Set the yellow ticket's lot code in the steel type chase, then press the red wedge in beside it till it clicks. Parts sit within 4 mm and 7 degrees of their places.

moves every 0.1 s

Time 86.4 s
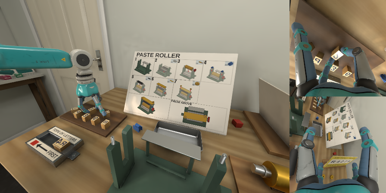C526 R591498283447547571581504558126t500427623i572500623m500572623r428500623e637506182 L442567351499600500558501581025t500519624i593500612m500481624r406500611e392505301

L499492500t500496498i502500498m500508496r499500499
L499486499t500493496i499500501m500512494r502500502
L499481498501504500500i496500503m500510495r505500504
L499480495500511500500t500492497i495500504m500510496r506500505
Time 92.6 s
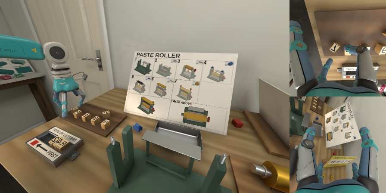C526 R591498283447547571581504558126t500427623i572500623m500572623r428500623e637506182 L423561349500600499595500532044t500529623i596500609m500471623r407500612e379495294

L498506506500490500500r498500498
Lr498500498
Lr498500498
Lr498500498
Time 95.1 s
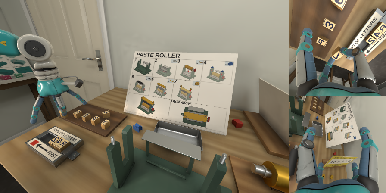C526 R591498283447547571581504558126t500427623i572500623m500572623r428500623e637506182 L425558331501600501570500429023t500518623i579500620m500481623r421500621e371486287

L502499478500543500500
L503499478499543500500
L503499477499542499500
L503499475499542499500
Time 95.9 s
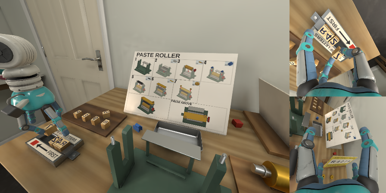C525 R591498283447547571581504558126t500427623i572500623m500572623r428500623e637506182 L427559312501600500466500406023t500518623i576500622m500481623r422500621e366480282

L501504492500510500500
hold
L500499499
hold
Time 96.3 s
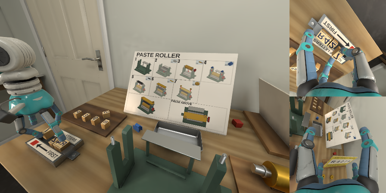C526 R591498283447547571581504558126t500427623i572500623m500572623r428500623e637506182 L428560310501600500458500409023t500518623i576500622m500481623r422500621e366480282

L500500499
L500505499
L500511499
L501513499
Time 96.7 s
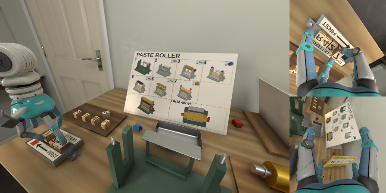C526 R591498283447547571581504558126t500427623i572500623m500572623r428500623e637506182 L428564310501600500458500409023t500518623i576500622m500481623r422500621e366482282

L501513499
L501509499
L502506498
hold
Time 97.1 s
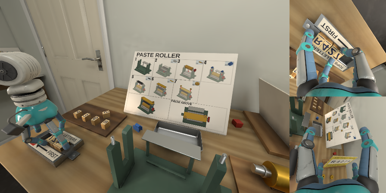C526 R591498283447547571581504558126t500427623i572500623m500572623r428500623e637506182 L428568310501600500458500409023t500518623i576500622m500481624r422500621e367486282

L501500499
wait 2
L500499500t500494497i499500500m500509496
L500498500t500498499m500503499
Lt500501500i501500500m500499500
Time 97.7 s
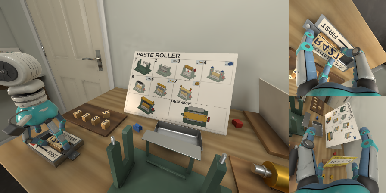C526 R591498283447547571581504558126t500427623i572500623m500572623r428500623e637506182 L429568310501600500458500409024t500518623i575500622m500481624r422500621e367486283

Lt500502500i501500500m500498500
Lt500503500m500497500
L499498500t500504500m500496500
L499492500t500509500i509500495m500492500r491500495
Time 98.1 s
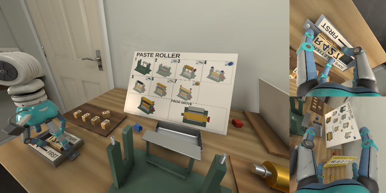C526 R591498283447547571581504558126t500427623i572500623m500572623r428500623e637506182 L429567310501600500458500409030t500521624i577500622m500478624r422500621e367486283

L500485500500499500500i512500493r489500493
L503480502500493501500
L507480506500485501500i510500493m500498499r490500492
L512485514500473502500i509500493r490500492
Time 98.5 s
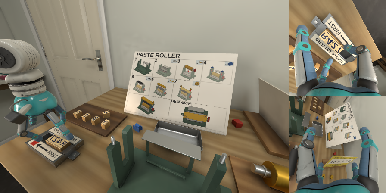C525 R591498283447547571581504558126t500427623i572500623m500572623r428500623e637506183 L430560311500600500469500405044t500529624i588500615m500471624r413500616e367483283

L517492520500464503500i508500494e515514519
L520496522500459503500r494500495e519519521
L520498522500457503500
L518499520500457503500r499500499
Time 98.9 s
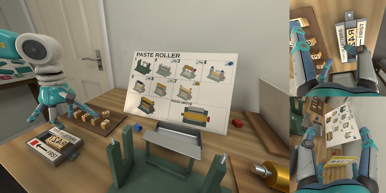C526 R591498283447547571581504558126t500427623i572500623m500572623r428500623e637505182 L438558320497600498527499404044t500529624i595500609m500471623r404500609e375491292

L516499519500457503500i501500499
L516499519499457503500
L516499519498457502500r499500499
L517499519498457502500
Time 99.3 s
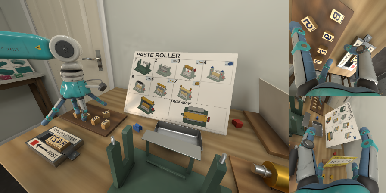C526 R591498283447547571581504558126t500427623i572500623m500572623r428500623e637505182 L445558329496600493580499439044t500529624i595500610m500471623r405500610e384498298

L517499519498457502500r498500498
L517499519498458501500
L517499520498458501500
L518500521498459500500
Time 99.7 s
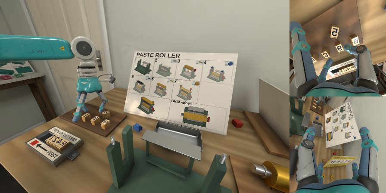C526 R591498283447547571581504558126t500427623i572500623m500572623r428500623e637506182 L453558337500599487600500500044t500529624i595500610m500471623r405500610e393502303

L518503521498461500500
L514508516499469500500
L509511510499480500500
L504507505500490500500
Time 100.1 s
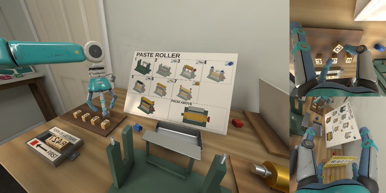C526 R591498283447547571581504558126t500427623i572500623m500572623r428500623e637505182 L459562345507599486590500544044t500529624i595500610m500471623r405500610e400506305

hold
hold
hold
hold
hold
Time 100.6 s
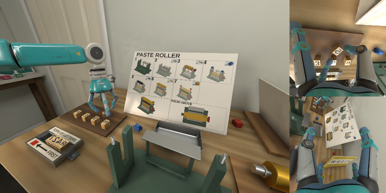C526 R591498283447547571581504558126t500427623i572500623m500572623r428500623e637506182 L459562345507599486588500547044t500529624i595500610m500471623r405500610e401506306

L500505498500499500500t500494499m500504500
L501510497
L501510497t500494500
L500506499t500495500m500504500
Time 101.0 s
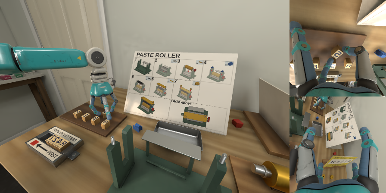C526 R591498283447547571581504558126t500427623i572500623m500572623r428500623e637506182 L460566345507599486588500548035t500523623i595500610m500475623r405500610e401508305

L499503500t500496500m500504500
Lt500495500m500504500
L500499499t500495500m500504500
L500497499t500495500m500504500
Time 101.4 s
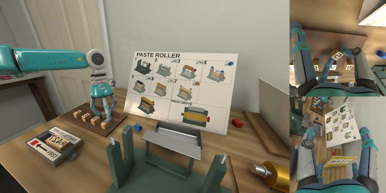C526 R591498283447547571581504558126t500427623i572500623m500572623r428500623e637506182 L460567345507599486588500548026t500518623i595500610m500478623r405500610e401508305

L500492499t500499500m500501500
L500486500t500497498i501500499m500506497r499500499
L498481498500499500500t500494496i498500502m500511495r502500502
L495480495500497500500i495500504r505500504
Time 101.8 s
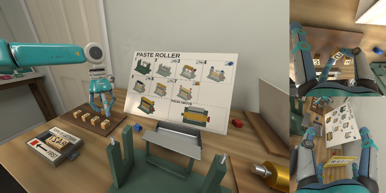C526 R591498283447547571581504558126t500427623i572500623m500572623r428500623e637506182 L459561344507599487587500549024t500517623i594500611m500480622r407500611e400506305

L487484488500494500500t500493497i493500505r506500505
L478491481500491500500i494500505r506500505
L472495475499487500500i494500504r505500504
L470497472499484499500i494500504
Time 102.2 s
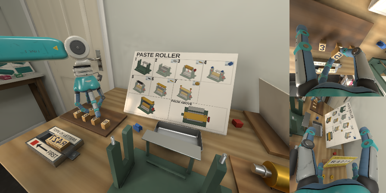C526 R591498283447547571581504558126t500427623i572500623m500572623r428500623e637506182 L450558336510599488578500562024t500517623i587500616m500480622r413500616e389503300

L469499472500483500500
L469499473500483500500i495500503r502500501
L470499473500483500500e468486471
L470499472500483500500e469483469
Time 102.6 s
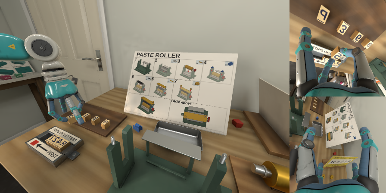C526 R591498283447547571581504558126t500427623i572500623m500572623r428500623e637506182 L436558324513599491560500580024t500517623i581500619m500480622r418500619e373498287

L468499471500483500500i497500501
L468500472500485500500
L475503478499489500500
L484506485499494500500i496500502
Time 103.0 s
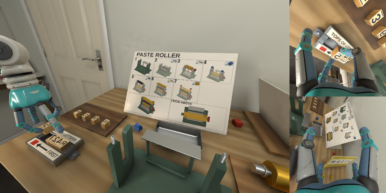C525 R591498283447547571581504558126t500427623i572500623m500572623r428500623e637505183 L425559313515599493543500590024t500517623i579500620m500480622r419500620e363486275

L493504493500498500500
L498501498500499500500
hold
hold
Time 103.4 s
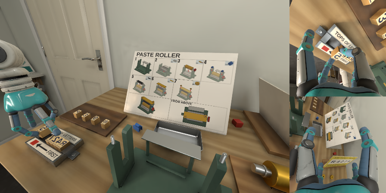C525 R591498283447547571581504558126t500427623i572500623m500572623r428500623e637505183 L424560312515599493541500591024t500517623i575500622m500480622r419500620e362484273

L501505501500501500500
L501512501
L501514501
L501513500
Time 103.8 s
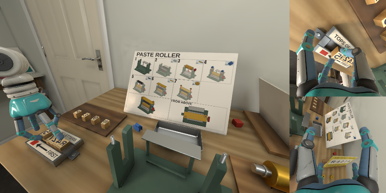C526 R591498283447547571581504558126t500427623i572500623m500572623r428500623e637505182 L424565313515599493542500591024t500517623i575500622m500480622r419500620e362489274

L501509499
L501505498
L500502499
hold
